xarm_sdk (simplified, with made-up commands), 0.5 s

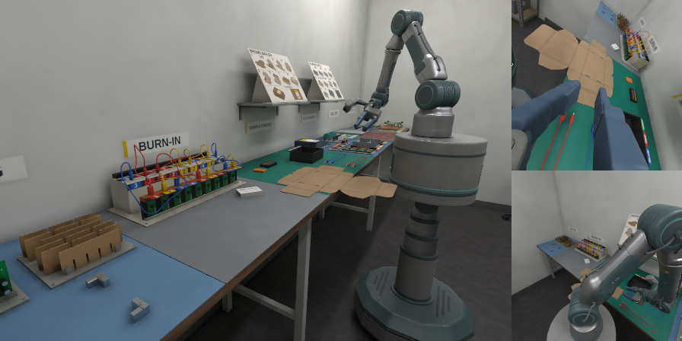R 361 -53 1015, 22 82 -54, 95 -4 32, 28. Base. Camera -9 1442 1177, 54 -80 -27, -83 -56 0
arm.set_servo_cartesian([361.3, -52.9, 1015.3, 149.1, -51.2, 112.7])
arm.set_gripper_position(263)
base.move(0.0, 0.0, 0.0)

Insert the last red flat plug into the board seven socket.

arm.set_servo_cartesian([359.5, -50.3, 1016.0, 149.0, -51.0, 112.8])
base.move(8.2, -9.1, 0.0)
